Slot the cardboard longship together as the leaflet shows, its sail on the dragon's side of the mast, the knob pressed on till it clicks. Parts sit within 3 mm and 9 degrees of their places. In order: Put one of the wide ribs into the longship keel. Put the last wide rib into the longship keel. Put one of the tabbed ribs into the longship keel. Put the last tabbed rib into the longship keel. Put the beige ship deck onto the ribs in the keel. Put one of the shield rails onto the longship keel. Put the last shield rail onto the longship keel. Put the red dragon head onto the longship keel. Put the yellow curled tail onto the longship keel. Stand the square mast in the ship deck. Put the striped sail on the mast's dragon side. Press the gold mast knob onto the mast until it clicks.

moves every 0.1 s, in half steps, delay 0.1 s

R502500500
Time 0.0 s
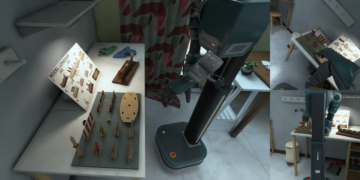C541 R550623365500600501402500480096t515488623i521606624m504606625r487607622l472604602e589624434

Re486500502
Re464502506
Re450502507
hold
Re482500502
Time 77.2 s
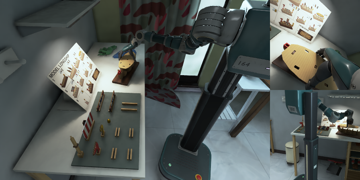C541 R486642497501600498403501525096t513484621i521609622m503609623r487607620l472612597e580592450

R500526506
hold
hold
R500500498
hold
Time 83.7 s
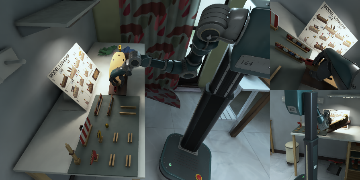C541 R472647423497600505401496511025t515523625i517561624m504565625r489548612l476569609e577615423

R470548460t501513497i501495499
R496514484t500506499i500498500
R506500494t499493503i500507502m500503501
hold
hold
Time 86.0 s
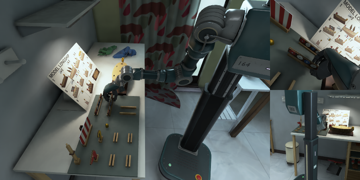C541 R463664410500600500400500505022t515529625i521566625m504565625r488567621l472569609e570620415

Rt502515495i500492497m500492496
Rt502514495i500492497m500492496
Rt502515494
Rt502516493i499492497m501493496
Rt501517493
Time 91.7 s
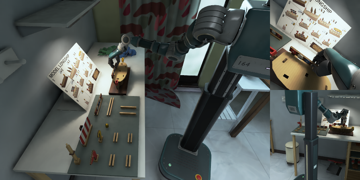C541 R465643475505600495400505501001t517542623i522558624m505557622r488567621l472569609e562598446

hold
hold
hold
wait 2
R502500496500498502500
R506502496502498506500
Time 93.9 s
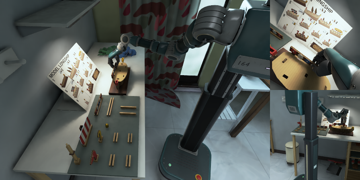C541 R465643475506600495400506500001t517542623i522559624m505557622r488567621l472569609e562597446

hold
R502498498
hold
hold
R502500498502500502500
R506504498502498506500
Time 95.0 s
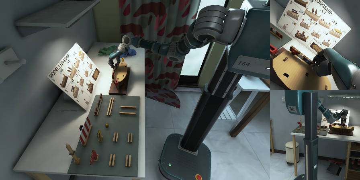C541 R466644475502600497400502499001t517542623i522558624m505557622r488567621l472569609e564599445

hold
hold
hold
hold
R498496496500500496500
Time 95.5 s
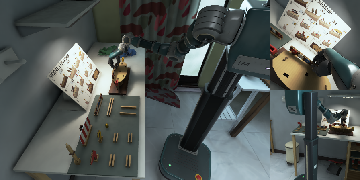C541 R466644475502600496400502499001t517542623i522559624m505557622r488567621l472569609e564598445

R494492496500502492500
R494492496
R498496496500500496500
hold
R502496498
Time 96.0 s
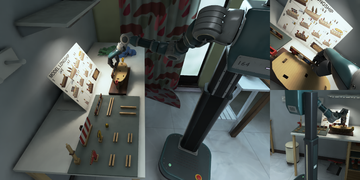C541 R465643475507600496400507500001t517542623i522559624m505557622r488567621l472569609e562597446

hold
R502498498
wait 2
R502500498500500504500
R506504498500500508500
R508506498500500510500
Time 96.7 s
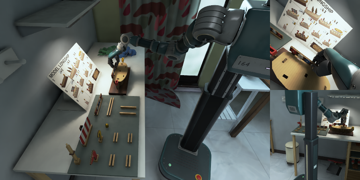C541 R465643475505600496400505500001t517542623i522559624m505557622r488567621l472569609e562597446

R506508496
R502510496
R500498498
hold
hold
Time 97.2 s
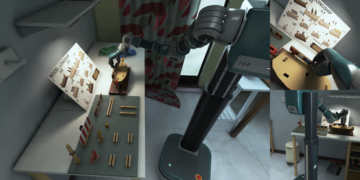C541 R466644475501600496400501500001t517542623i522559624m505557622r488567621l472569609e564599445

hold
hold
R502500496
hold
R498496496500500496500
R496492496500500492500
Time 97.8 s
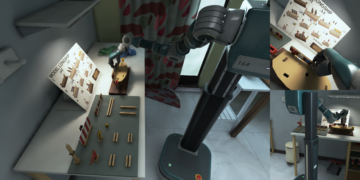C541 R466644475501600496400501500001t517542623i522559624m505557622r488567621l472569609e564599445

R494492496502500492500
hold
hold
hold
hold
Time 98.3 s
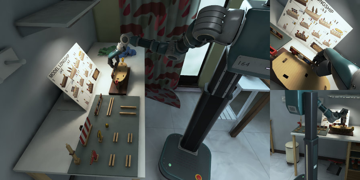C541 R465643475506600497400506500001t517542623i522559624m505557622r488567621l472569609e562597446

hold
hold
hold
R504502498500498504500
R506506498
R504510498500500504500
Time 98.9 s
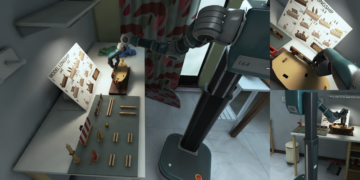C541 R465643475505600497400505499001t517542623i522559624m505557622r488567621l472569609e562597446

R502510498
R500498498500500500500
R502498498
hold
R502500496
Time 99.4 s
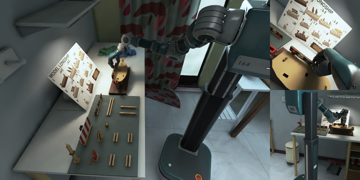C541 R465644475504600496400504499001t517542623i522559624m505557622r488567621l472569609e563598446

hold
hold
R500494496500500498500
R500492496500502496500
R498492496
R500494496500500498500
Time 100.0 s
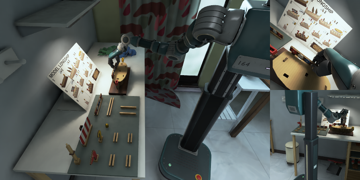C541 R465643475505600496400505500001t517542623i522559624m505557622r488567621l472569609e563597446

R500496498
hold
hold
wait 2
R504500496500500502500
R506504498500500508500
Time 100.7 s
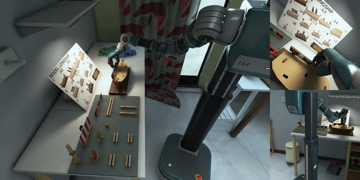C541 R465643475506600496400506500001t517542623i522559624m505557622r488567621l472569609e562597446

R506506498500500508500
R504508498
R502508496
R502512496
R502498498
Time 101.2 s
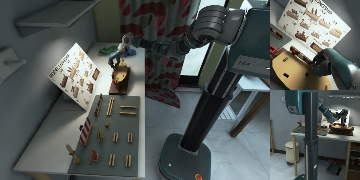C541 R466644475502600496400502500001t517542623i522559624m505557622r488567621l472569609e564598445

hold
hold
hold
hold
hold
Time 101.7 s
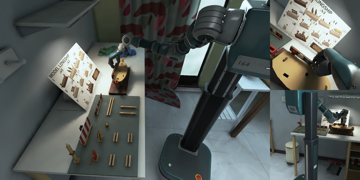C541 R466644475502600496400502500001t517542623i522559624m505557622r488567621l472569609e564598445

R500494504500498500500
R500490512
R500492522500498498500
R502496526
R500498526500498498500
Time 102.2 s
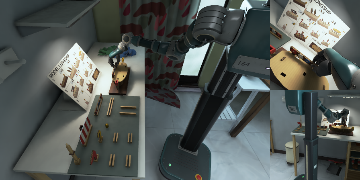C541 R466643478503600496400503498001t517542623i522559624m505557621r488567621l472569609e563597447

R500498522500498498500
R500498512
hold
hold
hold
hold
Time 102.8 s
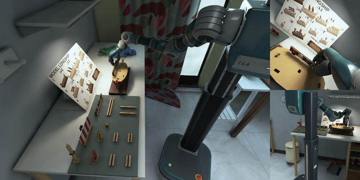C541 R465643483504600496400504497001t517542623i522559624m505557621r488567621l472569609e560594448

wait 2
R506498500496500504500
R510498502494500506500
hold
R502498498500500502500
R500498496
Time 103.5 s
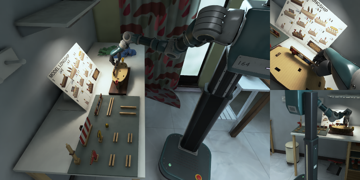C541 R467643483502600493400501497001t517542623i522559624m505557621r488567621l472569609e561595448

hold
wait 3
R502500496
R502504496500500502500
R500508496
R500510496
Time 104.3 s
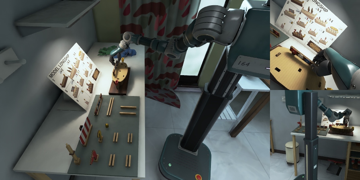C541 R466643483501600493400501497001t517542623i522559624m505557621r488567621l472569609e561595448

R500510496
R502498498
hold
hold
hold
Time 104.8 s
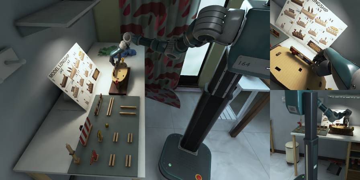C541 R466644483501600493400500497001t517542623i522559624m505557621r488567621l472569609e561595448

hold
hold
R498496496500502494500
R494492496500502490500
hold
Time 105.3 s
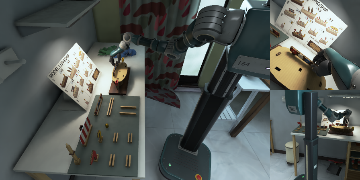C541 R466644483502600493400502498001t517542623i522559624m505557621r488567621l472569609e560595448

hold
hold
hold
hold
hold
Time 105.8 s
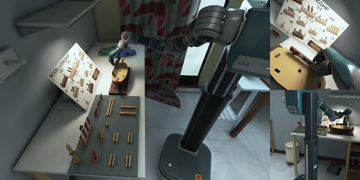C541 R466643483505600493400505498001t517542623i522559624m505557621r488567621l472569609e559594449

hold
R502500496500498502500
R506502496500498508500
R508506498500498508500
R506508498
R500508496
R500510496
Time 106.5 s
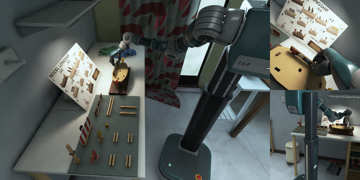C541 R466644483501600493400501497001t517542623i522559624m505557621r488567621l472569609e561595448

R500508496
R502508498
R502506498
hold
R500500496
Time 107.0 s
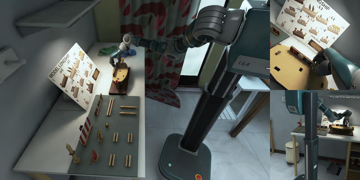C541 R466647483501600493400501497001t517542623i522559624m505557621r488567621l472569609e560596447

hold
hold
hold
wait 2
R502496498t500508497i500496499m500497499
Rt499500500i500499500m500499500
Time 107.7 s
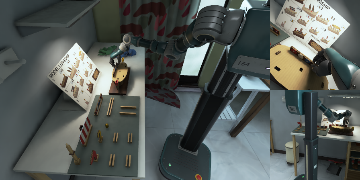C541 R466647483501600493400501497001t517542623i522559624m505557621r488567621l472569609e560596447

R502494496t500499500i500501500m500501500r500501500l500501500
Rt500499500i500502500m500502500r500502500l500502500
R500492498t500499500i500502500m500503500r500503500l500503500
R500488498t500498500i500503500m500503500r500504500l500504500
R500474498t500497500i500503500r500502500l500502500
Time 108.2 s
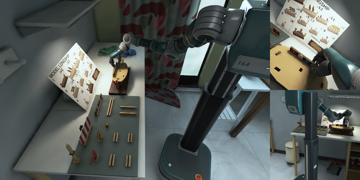C541 R466646483501600493400501497006t517540623i522561624m505560622r488569621l472571609e560596447

R500462492t499492500i500503500m500502501r500499500l500499500
R494450472t499491501i499502501m500502502l500497500
R489450446502502502500t499492501m500503503r500497500l500496500
R479470420t499495501i499501501m500503502r500497500
R475496404502502500500
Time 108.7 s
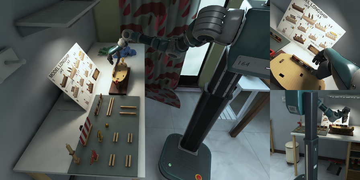C541 R464636476500600494400500498020t516530624i521565625m505564625r488568621l472570609e563595448

R471512396502502500500i500501500
R471520396502502500500
R471524398502502500500t500499500m499501500
R473526400502502500500e478536460
R473526400502502500500
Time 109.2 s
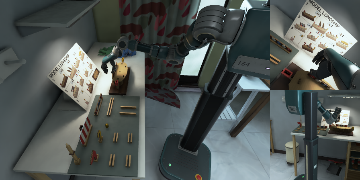C541 R457640451500600496400500499024t515528624i521566625m504566625r488567621l472569609e562602442

R473526398502502500500
R471524398504502502500
R471524398
R473526400502502500500
R473528400502504500500
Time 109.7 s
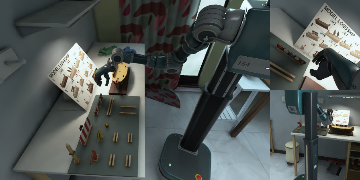C541 R449647425500600498400500501024t515527624i521566625m504566625r488567621l472569609e557610431

R475530404
R477532412502502500500
R483532434
R489528454
R496518478
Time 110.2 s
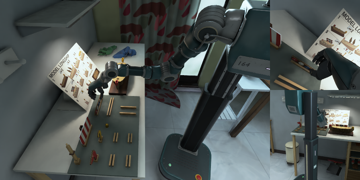C541 R443655404500600500400500504024t515527624i521566625m504566625r488567621l472569609e550616418

R500506492
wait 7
R502500500
R502500502
hold
hold
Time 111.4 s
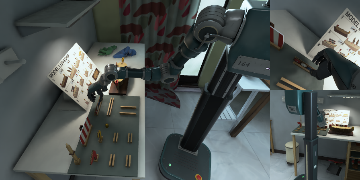C541 R443657403500600500400500503024t515527624i521566625m504566625r488567621l472569609e549617416

hold
R506514500502502500500
R510528500
R510534500500502500500
R506528500500502502500
R504518500
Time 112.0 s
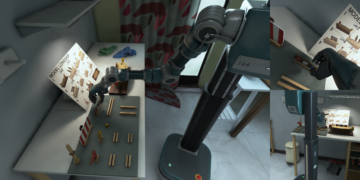C541 R444661403500600500400500505024t515527624i521566625m504566625r488567621l472569609e550618415

hold
hold
hold
Rt500509500i501495500m500495500
Rt501513498i501492498m501492497
Rt502514498i500492498m501492497
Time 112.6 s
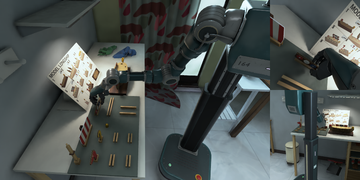C541 R444664403499600500400499505022t515529624i521565625m504565625r488567621l472569609e551618415

Rt502514496i500492497m501492496
Rt502513496i499492497m500492496
Rt502515495i499492497
Rt502517493i499492497m500493496
hold
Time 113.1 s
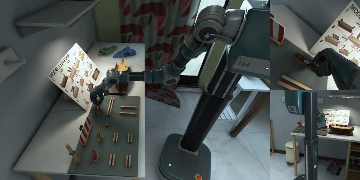C541 R444664403499600500400499505002t517541623i522557623m504557622r488567621l472569609e551618415

hold
R502474500
R502446502
R508418512498500500500
R516406526498498498500
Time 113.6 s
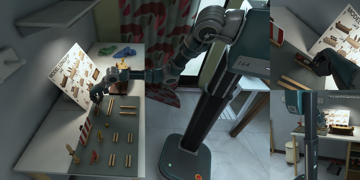C541 R444659403499600500400499505001t517542623i522558623m504557621r488567621l472569609e551617416

R529410548
R539424566498498498500
R547444583498498498500
R551460593
R553474597500498498500
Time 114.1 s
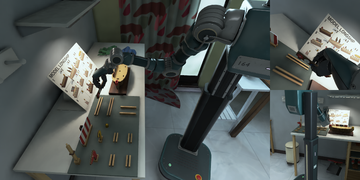C541 R452639417500600499400500504001t517542623i522558623m504557621r488567621l472569609e555612427

R555480597498496498500
R555484597
R555486597
R553486597500498500500
R555486597498496498500e536474526
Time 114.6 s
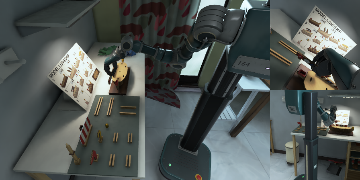C541 R465633442501600498400501501001t517542623i522558623m504557621r488567621l472569609e569606438

R555490597
R553500595
R549516587500498498500
R543534575
R529544548
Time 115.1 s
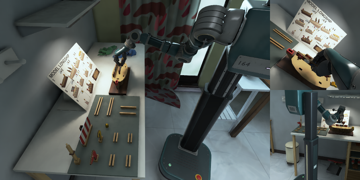C541 R479633467502600496400502499001t517542623i522558623m504557621r488567621l472569609e578599444

R516544522
R506528504
R502510498
hold
hold
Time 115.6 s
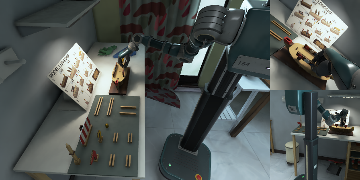C541 R483641474503600496400503499001t517542623i522558623m504557621r488567621l472569609e579600443

hold
hold
hold
hold
hold
R500498496
R500498496500498500500
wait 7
R500502498498500498500
R498506498496502494500
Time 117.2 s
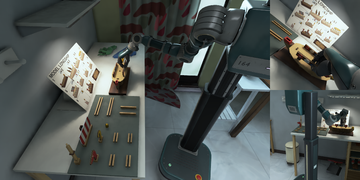C541 R483641474503600496400503498001t517542623i522558623m504557621r488567621l472569609e579600443

hold
hold
hold
R502498498
hold
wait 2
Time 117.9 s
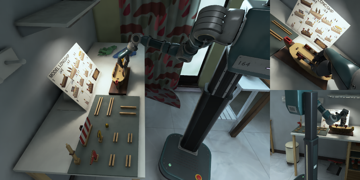C541 R482642474506600494400506499001t517542623i522558623m504557621r488567621l472569609e578599444

R500502498500498498500
R502506498
R502508498
R502510498
R502510496500500502500
R504510496
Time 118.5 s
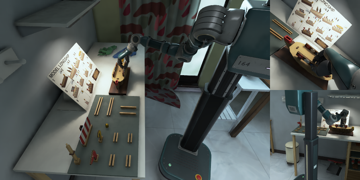C541 R482644474507600494400506498001t517542623i522558623m504557621r488567621l472569609e577599444

R506510498502500504500
R506510498502500504500
R504510498500500504500
hold
hold
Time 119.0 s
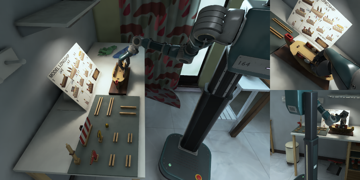C541 R483647474504600495400504498001t517542623i522558623m504557621r488567621l472569609e579601442

hold
hold
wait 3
Rt501511496i500494498m500496498
R502496496t500502499i500499499m500499499
Rt500499500i500501500m500501500r500501500l500501500
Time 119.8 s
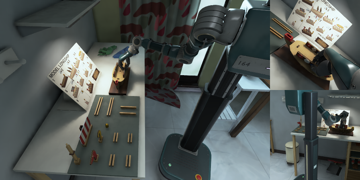C541 R483647474504600494400503498001t517541623i522558623m504557621r488567621l472569609e579601442

R502494498t500499500i500501500m500501500r500502500l500502500
R500492498t500499500i500502500m500502500r500503500l500503500
R500488498t500498500i500503500m500503500r500503500l500503500
R500472496t500497500i500504500m500504500r500503500l500503500
R500458488t499493500i500503501m500504501r500501500l500501500
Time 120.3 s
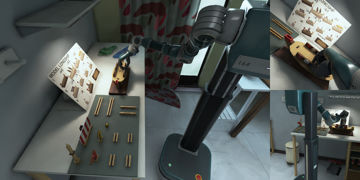C541 R483645474504600494400503498008t517538623i522562623m504560621r488570621l473572609e579600442

R495454456502500500500t499492501i499503502m500503503r500498500l500498500
R489462422t499492501m500503503r500497500l500496500e504514486
R483474394t499495501r500497500
R481488386502502502500i500501500m500502501r500498500
R481498384
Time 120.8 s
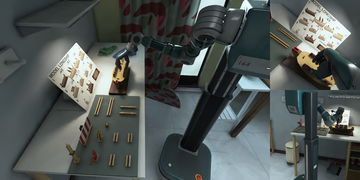C541 R480636458503600495400503498022t516529624i521565625m504565624r488568621l473569609e581602441

R481502384t500499500
R479502384500500500500
R481502382500502500500e476536458
R481502382e473536454
R481502382e469534452
